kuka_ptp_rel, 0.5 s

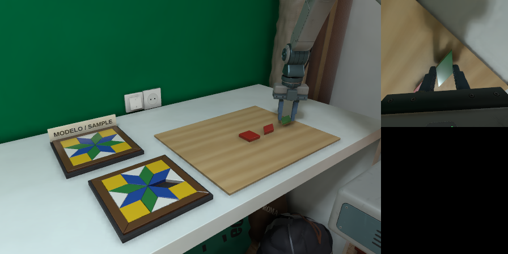R joints 9 49 -16 99 20 35 9, 557 -186 39, -1 -1 -100, -70 -71 1, 34. Torso joints 480. Base. Camera 13 617 418, 75 -52 -42, -57 -82 0

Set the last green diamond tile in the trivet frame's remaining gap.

PTP_REL {A1 -13.71, A2 -5.88, A3 -2.43, A4 9.16, A5 2.85, A6 -2.77, A7 15.47}
GRIP(31.4)
SET_base({forward 0.0, left 0.0, turn_left -0.04})
